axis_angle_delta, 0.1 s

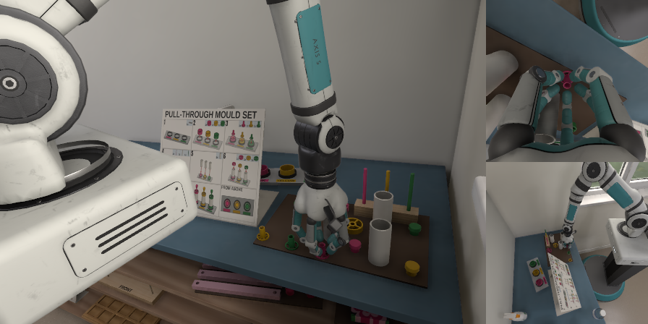R 451 -92 38, 0 0 -100, 16 99 0, 27, tips 0 -22 147, 20 -7 146, 13 17 147, -13 17 146, -21 -6 147. Base. Camera -2 -375 495, 61 67 -42, 68 -72 -13

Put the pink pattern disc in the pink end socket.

position: 0.0 0.0 0.0; gripper: 2.6; thumb: 0.0 0.2 0.0; index: -0.1 0.0 0.0; middle: -0.1 -0.1 0.0; ring: 0.1 -0.1 0.0; little: 0.2 0.0 0.0
